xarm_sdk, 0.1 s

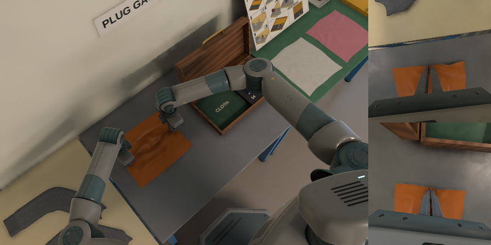R 657 -72 14, 0 -1 -100, -100 9 0, 4. L 671 170 14, 0 0 -100, 100 -2 0, 9. Base. Camera 200 233 1176, 34 -28 -90, -68 -73 -3
right.set_servo_cartesian([657.2, -71.9, 13.7, -179.9, -0.5, -95.4])
right.set_gripper_position(25)
left.set_servo_cartesian([670.8, 169.5, 13.7, -179.8, 0.1, 88.6])
left.set_gripper_position(61)
base.move(0.0, 0.0, 0.0)

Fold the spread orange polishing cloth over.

right.set_servo_cartesian([657.4, -72.1, 28.3, -180.0, -0.5, -95.7])
right.set_gripper_position(32)
left.set_servo_cartesian([671.2, 169.8, 28.7, -179.6, 0.1, 89.0])
left.set_gripper_position(28)
